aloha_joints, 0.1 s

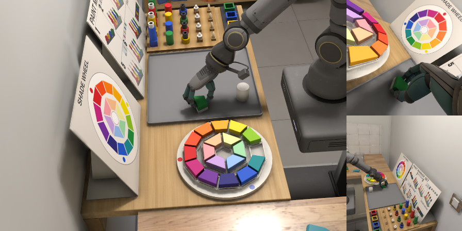R joints 44 0 50 133 28 12 -35, 441 73 27, 0 0 -100, 96 26 0, 27, tips 13 20 104, 18 59 105, 3 59 105. Torso joints 539. Base. Camera 468 880 865, 5 -67 -74, -100 2 -8
[0.767, -0.002, 0.879, 2.319, 0.490, 0.209, -0.603, 0.33, 0.013, 0.020, 0.104, 0.018, 0.059, 0.105, 0.003, 0.059, 0.105, 0.539, 0.000, 0.000, 0.000]

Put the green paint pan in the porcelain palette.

[0.768, -0.008, 0.878, 2.318, 0.497, 0.216, -0.608, 0.13, 0.016, 0.052, 0.091, 0.017, 0.039, 0.098, 0.004, 0.048, 0.101, 0.539, 0.000, 0.000, 0.000]
